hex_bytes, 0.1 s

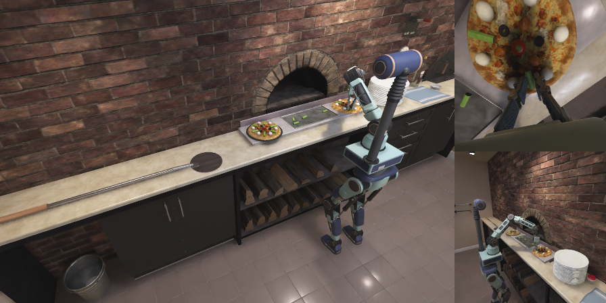R 964 990 1866, 0 100 -1, 99 0 -11, 21. Base. Camera 1030, -3 60 80, 100 5 0

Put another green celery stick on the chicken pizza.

7FC7E078780080081CD9E800800800
